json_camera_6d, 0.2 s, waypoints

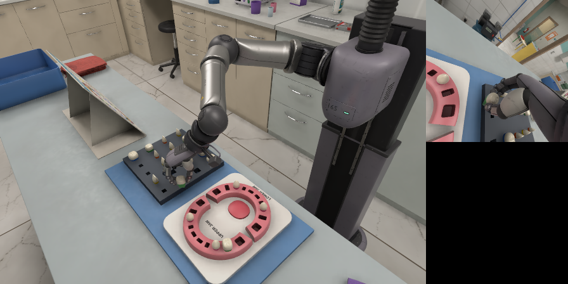R -86 101 747, 5 77 64, -100 7 0, 20, tips 13 23 104, 20 55 105, 5 56 105, -8 35 48. Base. Camera 645, -5 -77 -64
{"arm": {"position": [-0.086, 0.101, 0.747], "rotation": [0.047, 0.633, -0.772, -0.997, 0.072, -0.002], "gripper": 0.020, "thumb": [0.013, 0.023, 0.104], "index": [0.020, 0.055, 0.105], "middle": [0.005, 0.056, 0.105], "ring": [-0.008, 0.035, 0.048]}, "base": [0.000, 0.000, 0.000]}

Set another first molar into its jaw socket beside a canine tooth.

{"arm": {"position": [-0.070, 0.122, 0.720], "rotation": [-0.169, 0.633, -0.755, -0.984, -0.069, 0.163], "gripper": 0.005, "thumb": [0.014, 0.035, 0.101], "index": [0.019, 0.050, 0.103], "middle": [0.005, 0.050, 0.103], "ring": [-0.008, 0.035, 0.047]}, "base": [0.000, 0.000, 0.000]}
